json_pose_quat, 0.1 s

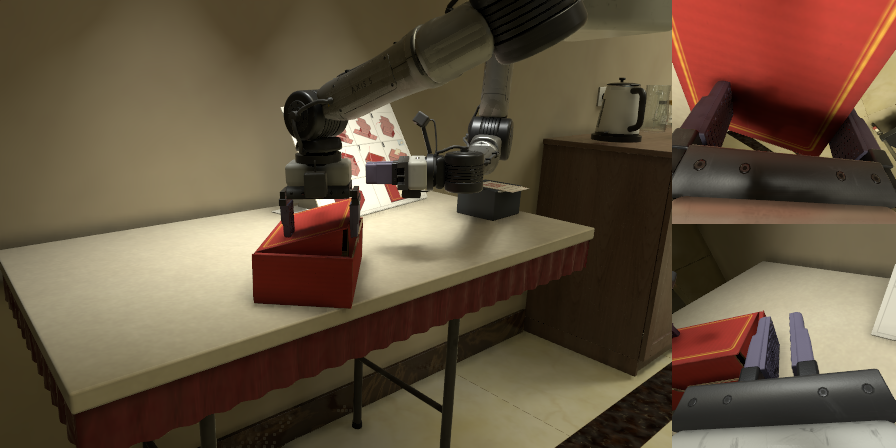R 395 -3 157, 95 -30 -5, -30 -95 -2, 14. L 520 203 110, -5 1 -100, -96 26 5, 92. Base. Camera 621 1006 338, -15 -95 -27, -99 15 1
{"right": {"position": [0.395, -0.003, 0.157], "rotation": [0.098, 0.714, -0.119, 0.683], "gripper": 0.014}, "left": {"position": [0.520, 0.203, 0.110], "rotation": [0.015, 0.608, -0.794, -0.018], "gripper": 0.092}, "base": [0.000, 0.000, 0.000]}

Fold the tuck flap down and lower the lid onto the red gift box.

{"right": {"position": [0.393, -0.004, 0.157], "rotation": [0.097, 0.715, -0.119, 0.682]}, "left": {"position": [0.512, 0.205, 0.093], "rotation": [0.045, 0.606, -0.792, -0.062], "gripper": 0.088}}
